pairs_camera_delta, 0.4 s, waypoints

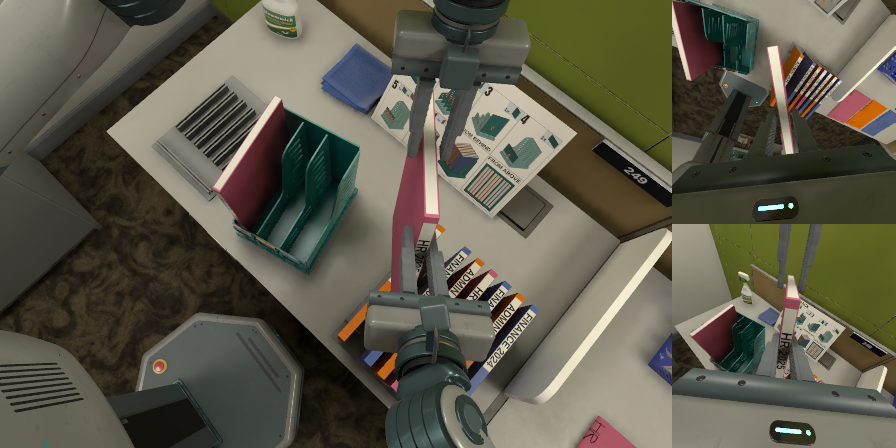R 108 20 600, 8 -63 77, 100 10 -3, 18. L 119 -99 583, -3 58 81, 100 10 -3, 30. Camera 1139, 0 -27 -96

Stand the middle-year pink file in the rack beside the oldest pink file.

R: position x=+0 y=+0 z=-2 rotation rx=+0.9 ry=+0.0 rz=+0.0 grip=-18 | L: position x=-1 y=+2 z=+1 rotation rx=-0.3 ry=+0.0 rz=+0.0
